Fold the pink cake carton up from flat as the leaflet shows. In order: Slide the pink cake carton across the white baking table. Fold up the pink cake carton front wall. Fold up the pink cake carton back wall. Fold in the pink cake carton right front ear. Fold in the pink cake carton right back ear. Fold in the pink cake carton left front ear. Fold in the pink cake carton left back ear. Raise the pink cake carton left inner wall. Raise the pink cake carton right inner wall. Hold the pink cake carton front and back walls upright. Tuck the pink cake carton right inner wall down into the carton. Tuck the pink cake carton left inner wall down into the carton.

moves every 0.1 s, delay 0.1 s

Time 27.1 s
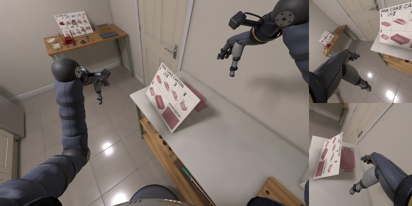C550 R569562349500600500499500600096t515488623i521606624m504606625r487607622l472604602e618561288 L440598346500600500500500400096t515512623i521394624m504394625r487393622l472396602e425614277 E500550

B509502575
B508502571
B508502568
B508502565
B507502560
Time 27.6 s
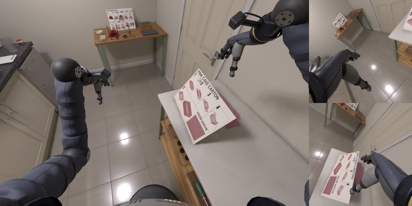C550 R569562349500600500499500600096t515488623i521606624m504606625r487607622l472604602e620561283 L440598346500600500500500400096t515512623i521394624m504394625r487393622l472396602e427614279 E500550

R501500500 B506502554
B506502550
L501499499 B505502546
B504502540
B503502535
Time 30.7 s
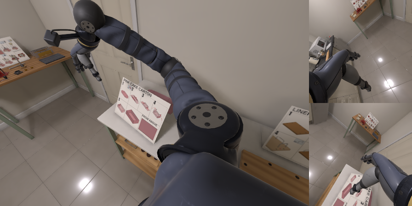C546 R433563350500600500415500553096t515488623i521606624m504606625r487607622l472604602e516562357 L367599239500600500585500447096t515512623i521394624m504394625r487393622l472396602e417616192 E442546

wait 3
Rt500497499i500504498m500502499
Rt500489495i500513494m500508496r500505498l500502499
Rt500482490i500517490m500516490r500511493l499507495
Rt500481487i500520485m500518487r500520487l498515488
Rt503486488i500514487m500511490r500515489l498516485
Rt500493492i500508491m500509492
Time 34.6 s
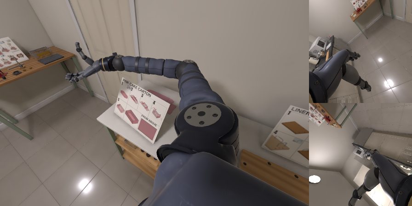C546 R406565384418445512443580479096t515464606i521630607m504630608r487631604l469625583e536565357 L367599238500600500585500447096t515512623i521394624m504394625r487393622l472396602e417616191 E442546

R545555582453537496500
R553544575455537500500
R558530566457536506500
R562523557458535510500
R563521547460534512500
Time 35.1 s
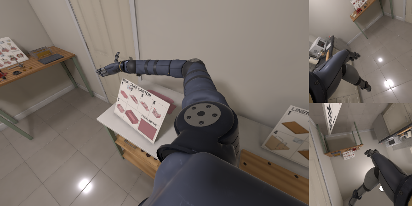C546 R431589425449486585425556464096t515464606i521630607m504630608r487631604l469625583e541563356 L367599238500600500585500447096t515512623i521394624m504394625r487393622l472396602e417616191 E442546

R562522538462533513500
R560523528464532514500
R557522520465532515500e511491498
R554520512467531515500e511490498
R549517506470529515500e512491497
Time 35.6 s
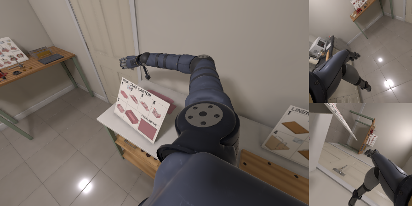C546 R466604445502547588401515494096t515464606i521630607m504630608r487631604l469625583e548558355 L367599238500600500585500447096t515512623i521394624m504394625r487393622l472396602e417616191 E442546

R543516500472527515500
R537512497474525514500
R532510495476523514500
R528508493478522513500
R523506492480520512500
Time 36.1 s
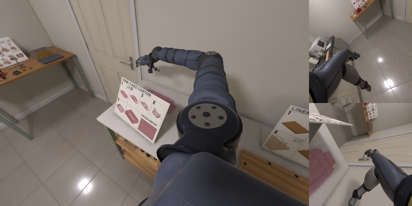C546 R489613443517587547408496540096t515464606i521630607m504630608r487631604l469625583e554555354 L367599238500600500585500447096t515512623i521394624m504394625r487393622l472396602e416615191 E442546

R519503492482517511500
R516502492484515510500e506496498
R512501493486513509500e505495498
R510500494489511508500e504496499
R507500495491508506500
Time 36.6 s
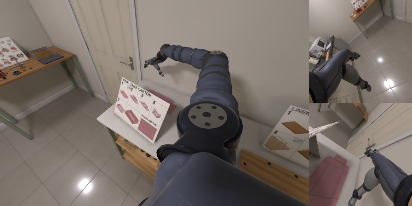C546 R499616438506599510428498569096t515464606i521630607m504630608r487631604l469625583e558553352 L367599238500600500585500447096t515512623i521394624m504394625r487393622l472396602e417616191 E442546

R505500496493506504500
R503499498496504503500
R502499499498502502500
R501500499
hold
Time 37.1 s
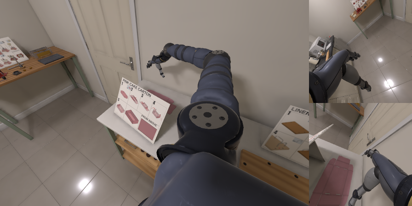C546 R501616436500600500434500575096t515464606i521630607m504630608r487631604l469625583e558553352 L367599238500600500585500447096t515512623i521394624m504394625r487393622l472396602e417616191 E442546

hold
hold
R500501500 L500502500
R500505500e500505500 L500505500e500506500
R500511500e500511500 L500510500e499511501
R500515500e500517500 L500515500e499516501
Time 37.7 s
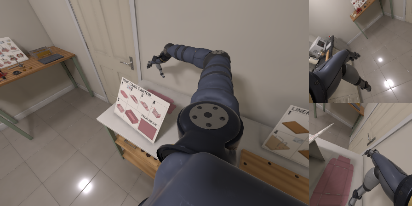C546 R501616436500600500434500575096t515464606i521630607m504630608r487631604l469625583e558553352 L367599238500600500585500447096t515512623i521394624m504394625r487393622l472396602e417616191 E442546

R499519500e500519500 L500520500e500520500
R500524500e500521500 L500524500e502523499
R500525500e499522500 L500526500e503524498
R500523499e500521500 L500523500e501522499
R500522499e500521500 L500522499e501522499
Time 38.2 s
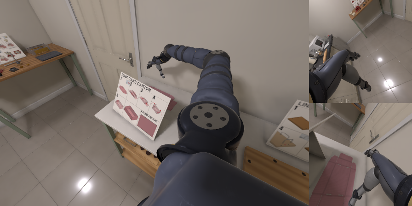C546 R501618436500600500434500575096t515464606i521630607m504630608r487631604l469625583e558552352 L367601238500600500585500447096t515512623i521394624m504394625r487393622l472396602e418615191 E442546

R500520500e500521500 L500520499e500520500
R500520500e500521500 L500520500e500520500
R500519500e500520500 L500519500e499519501
R500520500e500520500 L500520500e500520500
R500519500e500520500 L500519500e500520500
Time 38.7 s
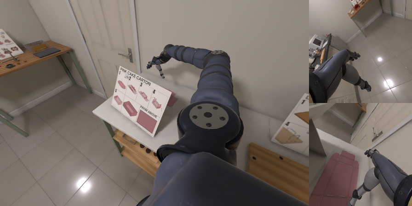C546 R501618436500600500434500575096t515464606i521630607m504630608r487631604l469625583e558552352 L367601238500600500585500447096t515512623i521394624m504394625r487393622l472396602e418616191 E442546

R500519500e500520500 L500519500e499520500
R500520500e500520500 L500520499e499521500
R500521500e500521500 L500522499e500522500
R500521499e500522500 L500522500e500522500
R500521499e500522500 L500521500e500521500
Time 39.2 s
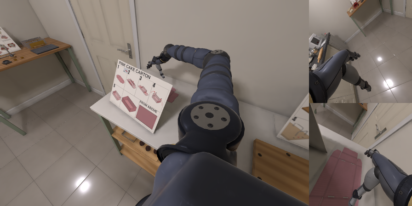C546 R501617436500600500434500575096t515464606i521630607m504630608r487631604l469625583e558552352 L367601238500600500585500447096t515512623i521394624m504394625r487393622l472396602e418615191 E442546

R500521500e500521500 L500520500e500520500
R500520500e500520500 L500519500e500520500
R500520500e500520500 L500520500e500520500
R500520500e500520500 L500520499e500520500
R500520500e500520500 L500520499e500520500
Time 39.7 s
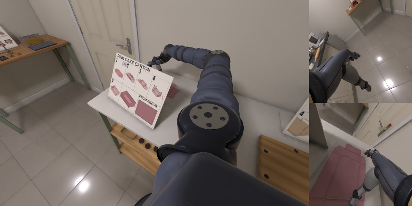C546 R501618436500600500434500575096t515464606i521630607m504630608r487631604l469625583e558552352 L367601238500600500585500447096t515512623i521394624m504394625r487393622l472396602e418615191 E442546

R500519500e500520500 L500520500e500520500
R500518499e501520500 L500519500e499519501
R500515499e501519500 L500515500e497518502
R500510500e501515500 L500510500e496513503
R500505500e500508500 L500505500e498507501
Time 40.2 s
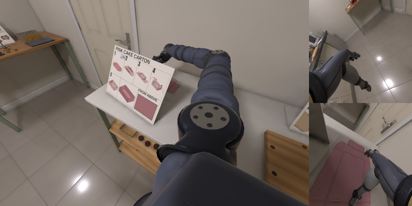C546 R501616436500600500434500575096t515464606i521630607m504630608r487631604l469625583e558553352 L367599238500600500585500447096t515512623i521394624m504394625r487393622l472396602e417616191 E442546

hold
hold
R500512499500501500500
R500525499
R500530500500501500500
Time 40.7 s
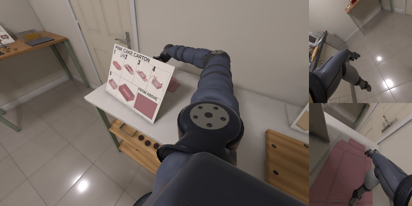C546 R501621436500600500435500576096t515464606i521630607m504630608r487631604l469625583e557554352 L367599238500600500585500447096t515512623i521394624m504394625r487393622l472396602e417616192 E442546

R499528500
R500522499
R500516499
R500510500
R500509500499500499500
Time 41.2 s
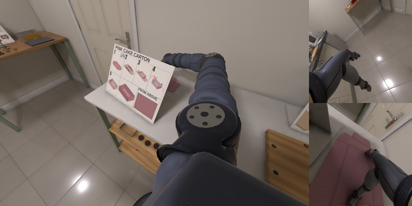C546 R501630436499600501435499576096t515464606i521630607m504631607r487631604l469625583e555556354 L367599238500600500585500447096t515512623i521394624m504394625r487393622l472396602e417616192 E442546

Rm500499502
Rm500499502
hold
Rm500498503
R503508499i500499500
R513508494
R525508489t501500501m500497503
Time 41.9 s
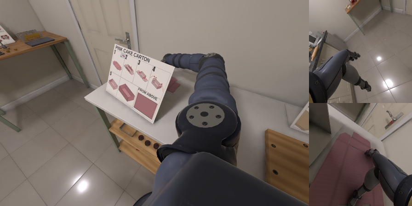C546 R501630436499600501435499576096t515463606i521630607m504632607r487631604l469625583e555556354 L367599239500600500585500447096t515512623i521394624m504394625r487393622l472396602e417616192 E442546

R532508485m500495503
R534507484499499499500t500501501
R534507485m499493504
R533508485t498501501m499492504
R532507483i500501500
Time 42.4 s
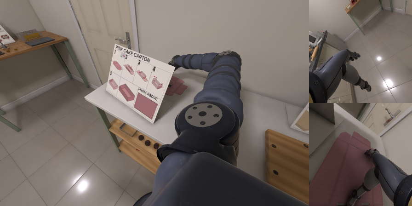C546 R517630429500600501435499576096t517463606i521630607m505634607r487631604l469625583e569551347 L367599238500600500585500447096t515512623i521394624m504394625r487393622l472396602e417616192 E442546

R533507482498499500500t497501501m499491504
R533508482
R532508483499499499500i500499500m499491504
R532508483t498501501m499491505e519496484
R532508482t498501501m499491505
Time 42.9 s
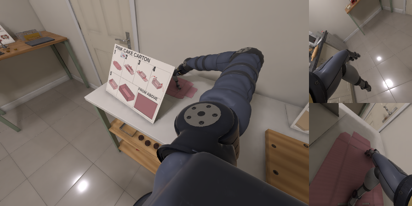C546 R531630422500600501434499575096t516463606i521630607m504632607r487631604l469625583e578546341 L367599238500600500585500447096t515512623i521394624m504394625r487393622l472396602e417616192 E442546

R532508482498499500500m499490505
R531508483t498501501
R526508486
R519508489498499499500m499490505
R512508493m499489506
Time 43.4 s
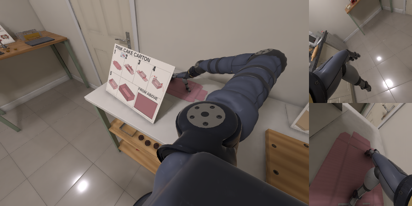C546 R546630413499600501433499575096t515463606i521630607m504632607r487631604l469625583e587544331 L367599239500600500585500447096t515512623i521394624m504394625r487393622l472396602e417616192 E442546

Rm499489506
Rm499489506
Rt499502501m499488506
hold
B493500500
Rm499487507 B482500500
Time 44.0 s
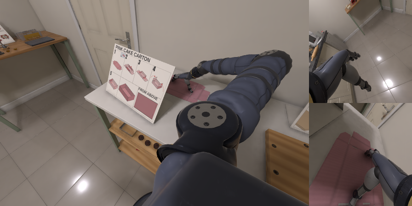C546 R547630413499600501433499574096t514464606i521630607m504632607r487631604l469625583e588544331 L367599238500600500585500447096t515512623i521394624m504394625r487393622l472396602e417616192 E442546

Rt500501502 B469500500
B458500500
Rt501501502m499486507 B448500500
B442500500
B437500500
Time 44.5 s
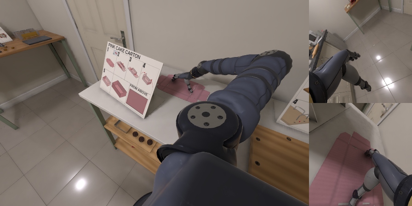C546 R547630413499600501433499574096t515463606i521630607m504631607r487631604l469625583e591544329 L367599238500600500585500447096t515512623i521394624m504394625r487393622l472396602e420616190 E442546

Rm500486507 B436500500
B437500500
Rm500486507 B441500500
Rt499502501 B448500500
B458500500
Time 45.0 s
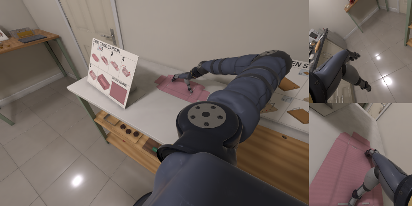C546 R547629413499600501433498574096t516463606i521630607m504631608r487631604l469625583e590544330 L367599239500600500585500447096t515512623i521394624m504394625r487393622l472396602e418616191 E442546

B469500499
B481500500
hold
hold
Rm499487506
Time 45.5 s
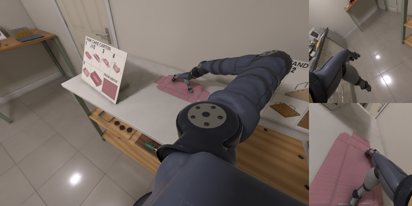C546 R547629413499600502433498574096t515464606i521630607m504630609r487631604l469625583e587544331 L367599239500600500585501447096t515512623i521394624m504394625r487393622l472396602e416616193 E442546

hold
R502509499
Rt500502502m499489505
hold
Rm499490505
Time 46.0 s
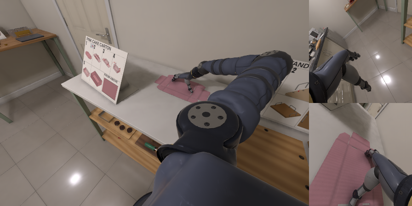C546 R547629413499600502433498574096t515463606i521630607m504629609r487631604l469625583e588544330 L367599239500600500585500447096t515512623i521394624m504394625r487393622l472396602e417616192 E442546

hold
Rt500502503
R498502499500499500500m500491505
R491502489500495500500
R485503480499491500500t501502502m500494503
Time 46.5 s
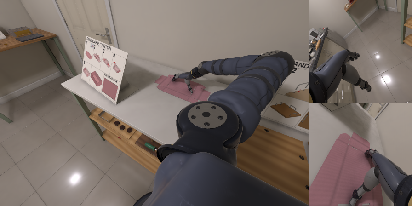C546 R546629411498600503431496572096t513464607i521630607m502624611r487631604l469625583e589544328 L367599238500600500585500447096t515512623i521394624m504394625r487393622l472396602e416615192 E442546

R481504473498490499500t502502501m501498501
R480504472498489499500m502500501
R481504472499489500500t503501500m503501500
R481504473499488500500m503501500
R482504473498488500500m503502499
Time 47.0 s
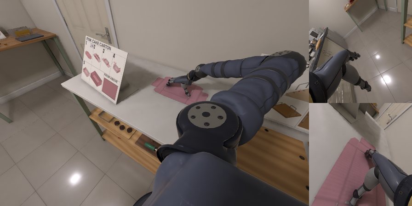C546 R536629397498600503418497558096t514464606i521630607m503626610r487631604l469625583e592542324 L367599238500600500585500447096t515512623i521394624m504394625r487393622l472396602e416615192 E442546

R482503473499487500500t503501501
R482503472499487500500t503501501m502501500
R483503474499488500500m501501499
R487502479499491500500t503501501
R491502486499494500500m501502499
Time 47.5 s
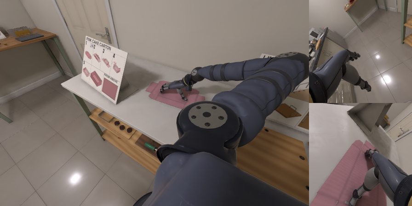C546 R528629384498600502408498540096t515464606i521630607m505628609r487631604l469625583e594542322 L367599238500600500585500447096t515512623i521394624m504394625r487393622l472396602e416615192 E442546

R495502493t503501501m501502500
R498502497
Rm500501500
Rm499500500
R499503499m499500500
R499506499
R499508495500497500500t502501501
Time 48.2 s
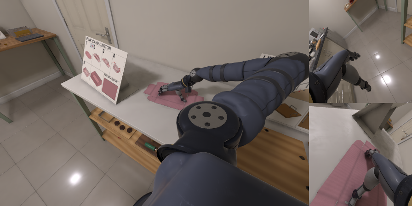C546 R527630383498600501407498537096t515463605i521630607m504631608r487631604l469625583e594543323 L367599238500600500585500447096t515512623i521394624m504394625r487393622l472396602e416616192 E442546

R496508482500491500500
R492508469499485500500
R490508463499481501500
R489507463499481501500m502499501
R488507463499482501500
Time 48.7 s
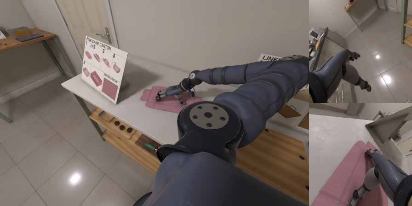C546 R523630371499600502401498516096t513463605i521630606m502631607r487631604l469625583e595544320 L367599238500600500585500447096t515512623i521394624m504394625r487393622l472396602e417616192 E442546

R487507466499484501500t505502502m503499502
R489507473499487501500
R492507481498491501500i501500501m504499502
R496507488498495501500t506502502
hold
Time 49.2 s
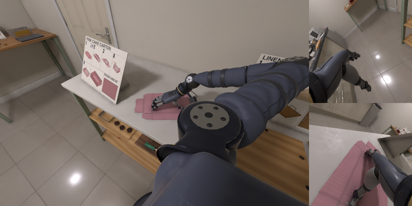C546 R518630359498600501400498493096t514463605i521630607m503631608r487631604l469625583e596544319 L367599238500600500585500447096t515512623i521394624m504394625r487393622l472396602e417616192 E442546

Rm504499501
hold
Rt506502502
R499507497i499500500
L500500502 B500500498
R498507496 L500500503 B500500497
L500500503 B500500496
R498507497499499500500 L500500503500501500500 B500500495
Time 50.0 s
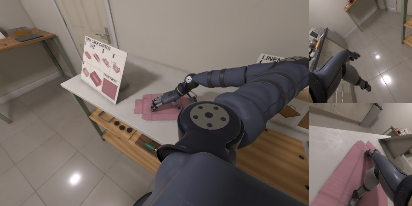C546 R518630359498600501400498493096t514463605i521630607m504630608r487631604l469625583e596544320 L367599239500600500585500447096t515512623i521394624m504394625r487393622l472396602e417615192 E442546

R498507497 L501500503 B500500493
R498507497499499501500m504498502 L501500504 B500500492
R497507497499499501500i499499500 B500500492
R496507498499499501500 L501499503 B500500491
R495507498499498501500t506502502i499498501 L501499503500501500500 B500500490
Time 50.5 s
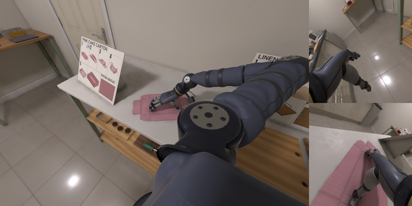C546 R515630358498600501400498491096t515463605i521631606m505632608r487631604l469625583e595544322 L367599240500600500585500447096t515512623i521394624m504394625r487393622l472396602e417615193 E442546

R495507498 L501499504 B500500489
R495507498499499501500m502496503 B500500488
R494507498499498501500m501496503 L502500503 B500500487
R493507499499498501500 L502500504 B500500486
R491507499499498501500m500495502 L501500504500501500500 B500500485
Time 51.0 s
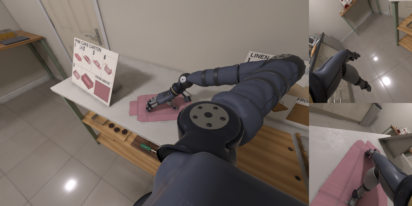C546 R511630358498600501401498487096t516463605i521630607m506632608r487631604l469625583e592545325 L367599241500600500584500446096t515512623i521394624m504394625r487393622l472396602e417615194 E442546

R490507499499497501500i500498501 L501499503 B500500485
R490507499499497500500m499495503 L501499503 B500500484
R489507499499497501500t503503501m499495503 B500500483
R489507499499498501500 L501500503 B500500482
R488507499499497501500t501503501m499494503 L501500503 B500500482
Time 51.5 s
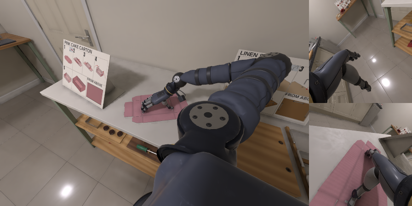C546 R504630358498600500402498482096t518463605i521630607m505632607r487631604l469625583e588546330 L367599242500600500584500445096t515512623i521394624m504394625r487393622l472396602e417615194 E442546

R487507499499497501500 L501500503 B500500481
R486507499499497501500t501502501 L501499504 B500500480
R486508499499497501500t501501500 L501499504500501500500 B500500479
R486508499499496501500i501499502m499493504 B500500479
R485507498499496501500 L501500503 B500500479
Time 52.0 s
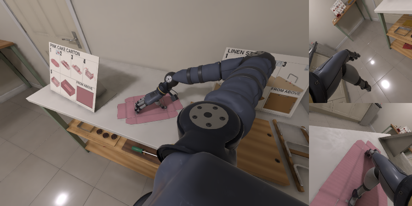C546 R495630357499600500403499476096t516464606i521629607m505631607r487631604l469625583e582548337 L367599244500600501583500445096t515512623i521394624m504394625r487393622l472396602e417615195 E442546

R484507498499496501500t501500500m499493504 B500500478
R483508498499496501500 L501500503 B500500477
R483508497500496501500 L502499503 B500500477
R483507497500496501500t501500500m499493504 B500500477
R483507497499495501500i501499501 L501500503499501501500 B500500476
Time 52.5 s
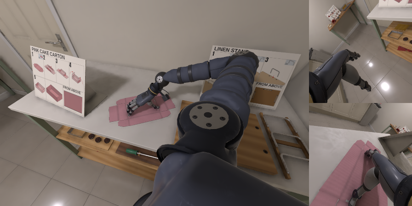C546 R484630355498600500405499469096t515463605i521630607m504631608r487631604l469625583e575550343 L368599244500600501583500444096t515512623i521394624m504394625r487393622l472396602e417615195 E442546

R482508496499495500500i501499500 B500500475
R481508495499496500500 L500500502500500500500 B500500475
R481508495499495500500 B500500476
R481507495499495500500t501501500 B500500475
R481507494499495500500 L501500503 B500500475
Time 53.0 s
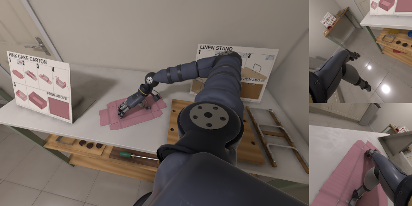C546 R471630352498600500409498459096t515463605i521629607m504630608r487631604l469625583e564553350 L368599245500600500583500444096t515512623i521394624m504394625r487393622l472396602e416615196 E442546

R481508494500495500500 B500500475
R481508494500495500500 B500500475
R481507493499495500500i501500500 B500500474
R481508493499495500500 L500500502 B500500474
R481508493499495500500m500493503 B500500475
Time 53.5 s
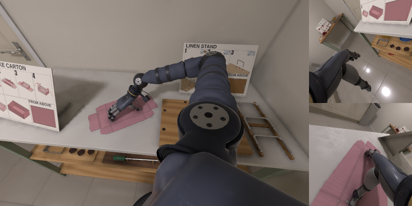C546 R460630348498600500412498452096t515463605i521629607m503630608r487631604l469625583e554555354 L368599245500600500583500444096t515512623i521394624m504394625r487393622l472396602e417615196 E442546

R481507492499495500500 B500500475
R481507492499495500500 L500500501 B500500475
R481508492499495500500m500494503 B500500475
R482507491499495500500i499500500m500494503 B500500475
R482507491499495500500 B500500475
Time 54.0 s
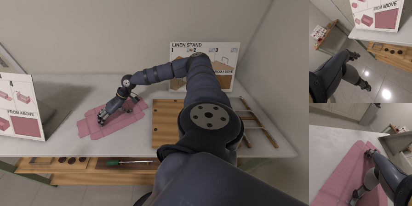C546 R447630342498600499418498443096t515463605i522629607m504630608r487631604l469625583e541558358 L368599245500600500583500444096t515512623i521394624m504394625r487393622l472396602e416615196 E442546

R482508490499495500500e478502503 B500500476
R483507490500496500500 L500500501 B500500476
R483507490500496500500 B500500477
R483507490499495500500 L500501500 B500500477
R483507490499495500500 B500500477
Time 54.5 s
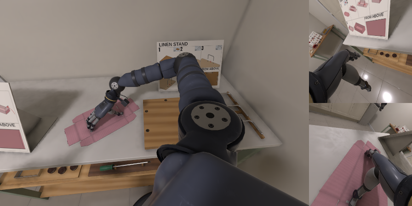C546 R436630336498600500423498436096t515463605i521630607m504630608r487631604l469625583e529559359 L368599245500600500583500444096t515512623i521394624m504394625r487393622l472396602e416615196 E442546

R484507489499496500500 L499500500 B500500478
R485507489499496500500 B500500479
R485507489499495500500t501501501m500495503 L499500500 B500500479
R485507489499496500500i500501500 L500501500 B500500479
R486507489500496500500 L500501500 B500500480
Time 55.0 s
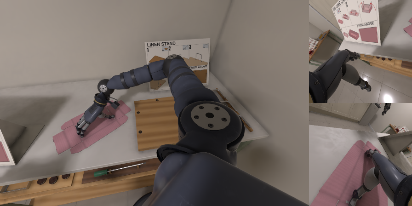C546 R426630329498600499429498430096t515463605i521630607m504630608r487631604l469625583e517561358 L367599244500600500583500444096t515512623i521394624m504394625r487393622l472396602e416615195 E442546

R486507489500496500500 L499500500500499500500 B500500481
R486507489499496500500e482502497 L499500499 B500500482
R487507489499496499500m500496503 L499501499 B500500482
R488507489500496499500i500499500 L499501499 B500500483
R488508489499496500500 L499501499 B500500484
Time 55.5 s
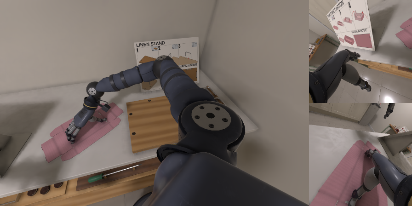C546 R418629323498600499434498425096t516463605i521631607m504630608r487631604l469625583e507561356 L367598243500600500583501445096t515512623i521394624m504394625r487393622l472396602e416615195 E442546

R488508489499496500500 L499501499 B500500485
R489507489500497499500t499502501m500497502 L498501499 B500500486
R489508489500497499500 L498501499500499500500 B500500487
R490508489500497500500 L498501498 B500500488
R491507490500497500500t499502501m500498502 B500500488
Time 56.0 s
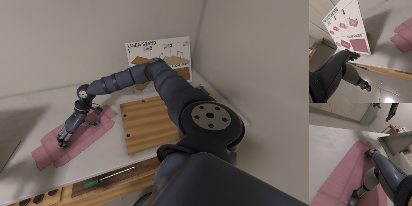C546 R413630318498600499438498421096t516462605i521630607m504629608r487631604l469625583e500562354 L367598242499600500584501445096t515512623i521394624m504394625r487393622l472396602e416615194 E442546

R491507490499497499500 L498501499 B500500489
R492508490499497499500t498502501 L498501499 B500500490
R492508490500497500500 L498501498 B500500491
R493507491500497500500m500499502 L498501498500499499500 B500500492
R493507492 L498501498 B500500493
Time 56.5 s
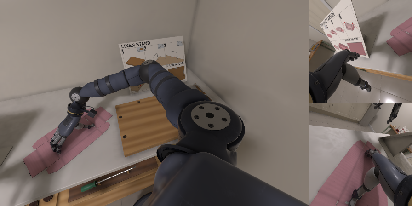C546 R408630313498600499442498419096t515463604i521630607m504629608r487631604l469625583e495563352 L367598241499600500584501445096t515512623i521394624m504394625r487393622l472396602e416615193 E442546

R494508493499498499500e489502495 L498500498 B500500494
R495508494499498499500m500499501 L499500498 B500500495
R496508494500498499500 L499501498 B500500496
R497508495500498499500 L498502498500499500500
R497508496 L497501498 B500500498
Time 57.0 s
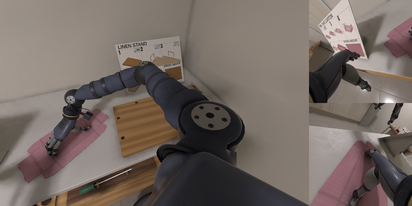C546 R405630310498600499444498417096t514463605i521630607m504630608r487631604l469625583e491563350 L367599240500600500584500446096t515512623i521394624m504394625r487393622l472396602e416615192 E442546

R497507496500498500500 L498501497
hold
R498507497t500502502 L498501498499499500500
R499507498499499499500m500500501
L498501500500500500500
